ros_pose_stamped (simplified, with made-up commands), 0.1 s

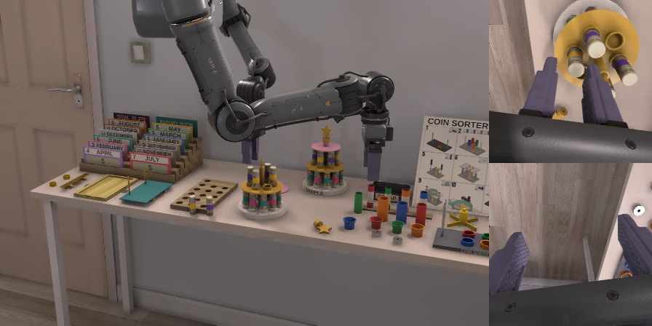R 483 -87 287, 0 0 -100, 0 100 0, 94. L 150 257 194, 0 0 -100, 45 89 0, 29. Base. Camera 309 -1626 824, -9 94 -32, 100 9 -1
right_pose: {position: {x: 0.4834, y: -0.0869, z: 0.2867}, orientation: {x: 0.000, y: 1.000, z: 0.000, w: 0.000}}
right_gripper: {position: 0.0940}
left_pose: {position: {x: 0.1501, y: 0.2567, z: 0.1943}, orientation: {x: -0.231, y: -0.973, z: 0.000, w: 0.000}}
left_gripper: {position: 0.0292}
base: {forward: 0.0000, left: 0.0000, turn_left: 0.000}

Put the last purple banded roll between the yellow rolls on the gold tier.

right_pose: {position: {x: 0.4831, y: -0.0870, z: 0.2867}, orientation: {x: 0.000, y: 1.000, z: 0.000, w: 0.000}}
left_pose: {position: {x: 0.1102, y: 0.2540, z: 0.1943}, orientation: {x: -0.223, y: -0.975, z: 0.000, w: 0.000}}
base: {forward: -0.0001, left: 0.0000, turn_left: 0.000}
